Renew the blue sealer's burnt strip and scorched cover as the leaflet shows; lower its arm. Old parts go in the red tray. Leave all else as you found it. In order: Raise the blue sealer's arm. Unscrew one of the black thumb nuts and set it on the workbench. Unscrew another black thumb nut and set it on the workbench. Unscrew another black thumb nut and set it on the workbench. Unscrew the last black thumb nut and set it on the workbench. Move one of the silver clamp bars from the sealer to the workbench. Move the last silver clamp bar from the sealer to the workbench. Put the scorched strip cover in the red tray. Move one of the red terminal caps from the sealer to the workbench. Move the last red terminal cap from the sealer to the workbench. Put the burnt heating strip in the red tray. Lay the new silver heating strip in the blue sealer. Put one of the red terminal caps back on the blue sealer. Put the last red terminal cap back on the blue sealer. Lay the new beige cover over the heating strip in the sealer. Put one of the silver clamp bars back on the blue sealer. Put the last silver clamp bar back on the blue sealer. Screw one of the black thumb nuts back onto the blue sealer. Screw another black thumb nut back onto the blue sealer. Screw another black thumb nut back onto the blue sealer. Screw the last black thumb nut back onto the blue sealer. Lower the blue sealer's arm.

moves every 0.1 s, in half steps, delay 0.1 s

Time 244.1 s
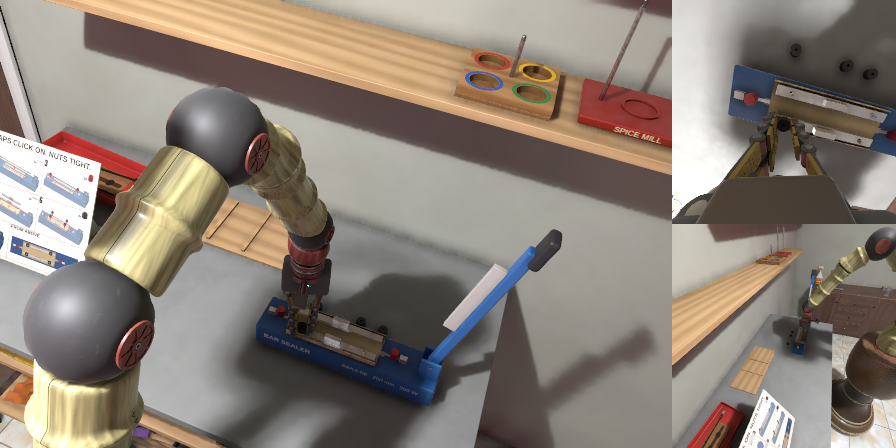C543 R505745438500600500598500483019e475593381

R500498500502628500500
R500498500502628500500
R500498500502630500500
R502496500502630500500
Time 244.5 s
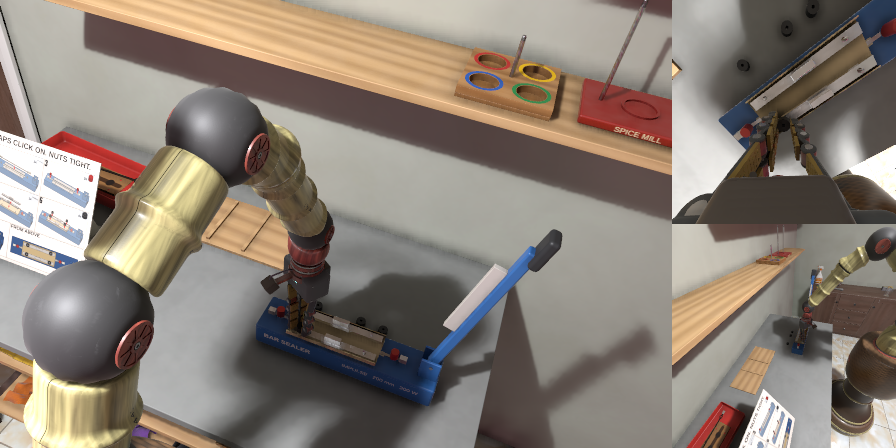C543 R504746438500600500548500412019e475593381

R502496500502630500500
R502496500502628500500
R502496500502628500500
R502496500500628500500
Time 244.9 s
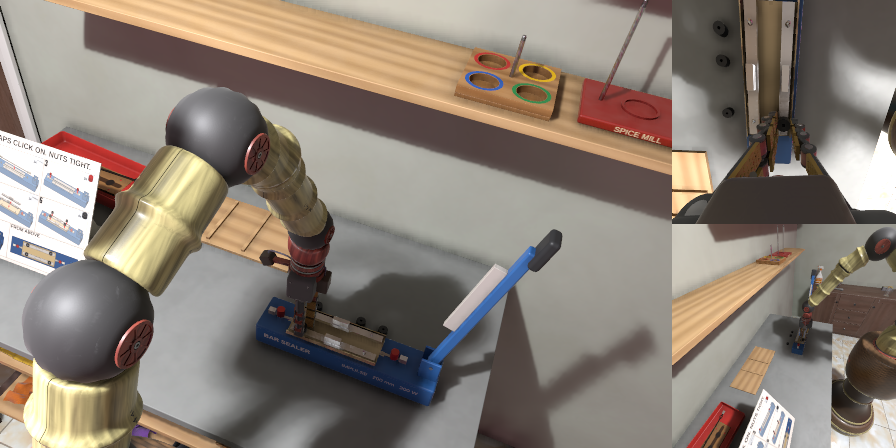C543 R504746438500600500462500408019e475593381

R502496500500628500510
R501496498500618498508
R501496498500600498500
R501496498500562500500
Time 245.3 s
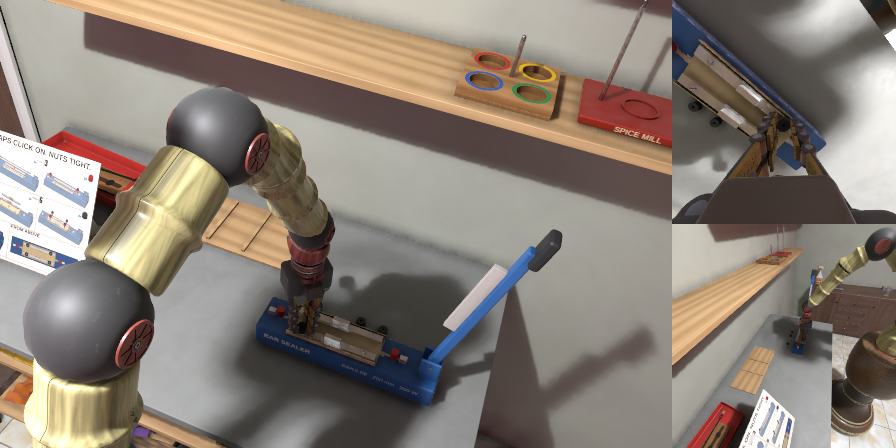C543 R504746438500600500405500469019e475593381

hold
hold
hold
hold
